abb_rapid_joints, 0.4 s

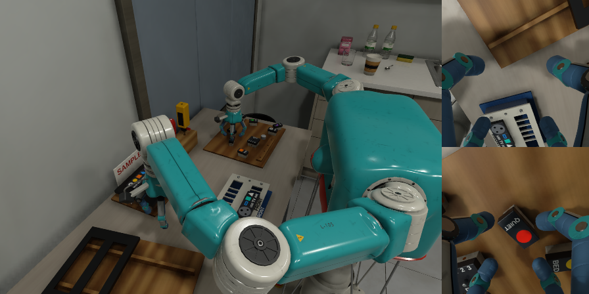R joints 67 71 -68 99 -92 81 -53, 472 -355 65, 0 0 -100, 9 -100 0, 54, tips 0 -34 123, 33 0 123, 0 33 123, -34 0 123. L joints 89 59 -63 84 -81 103 61, 518 275 246, 0 0 -100, 96 26 0, 76, tips 0 45 123, 44 0 123, 0 -45 123, -44 0 123. Torso joints 402. Base. Camera 291 684 757, 18 -79 -59, -98 -22 0
T_ROB_R: MoveAbsJ [66.9,71.0,-68.5,99.4,-91.7,81.2,-52.7], vmax, fine, tool0;
T_ROB_R: g_MoveTo 53.6;
T_ROB_R: Set_thumb [0.0,-33.9,123.0];
T_ROB_R: Set_index [33.2,0.0,122.9];
T_ROB_R: Set_middle [0.0,33.2,123.0];
T_ROB_R: Set_ring [-33.7,0.0,122.5];
T_ROB_L: MoveAbsJ [89.5,59.4,-63.4,84.3,-81.4,102.5,60.9], vmax, fine, tool0;
T_ROB_L: g_MoveTo 76.3;
T_ROB_L: Set_thumb [0.0,44.9,123.2];
T_ROB_L: Set_index [44.1,0.0,123.1];
T_ROB_L: Set_middle [0.0,-44.8,123.1];
T_ROB_L: Set_ring [-44.3,0.0,123.2];
Set_torso [401.6];
Set_base [0.0,0.0,0.0];

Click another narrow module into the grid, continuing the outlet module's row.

T_ROB_R: MoveAbsJ [66.6,71.0,-68.5,99.0,-91.8,80.9,-52.7], vmax, fine, tool0;
T_ROB_R: Set_thumb [0.0,-34.0,123.0];
T_ROB_R: Set_index [33.3,0.0,122.8];
T_ROB_R: Set_middle [0.0,33.3,122.9];
T_ROB_R: Set_ring [-33.8,0.0,122.5];
T_ROB_L: g_MoveTo 76.5;
T_ROB_L: Set_thumb [0.0,44.2,123.0];
T_ROB_L: Set_index [44.4,0.0,123.1];
T_ROB_L: Set_middle [0.0,-45.1,123.1];
T_ROB_L: Set_ring [-44.6,0.0,123.2];
Set_base [0.2,0.0,0.0];
